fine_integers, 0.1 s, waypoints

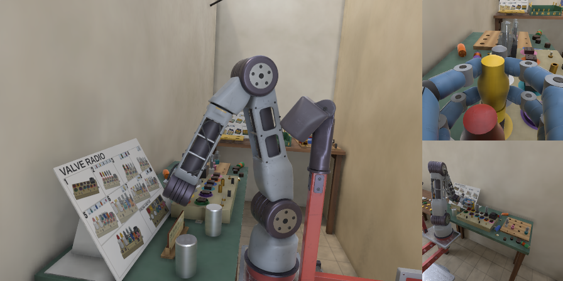R 640 -121 119, 17 -98 -13, -99 -17 1, 15, tips 19 -15 145, 18 17 146, -18 22 146, -18 -20 146. Base. Camera 403 829 426, 15 -97 -18, -99 -16 4
64004,-12064,11928,14426,-12030,12492,1536,1868,-1476,14546,1842,1660,14554,-1842,2165,14644,-1842,-2021,14608,0,0,0

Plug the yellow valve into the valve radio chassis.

64068,-12044,11404,14378,-12082,12449,40,1830,1499,12874,1942,-2647,11754,-1842,-2451,11830,-1842,2570,11808,-14,-60,0
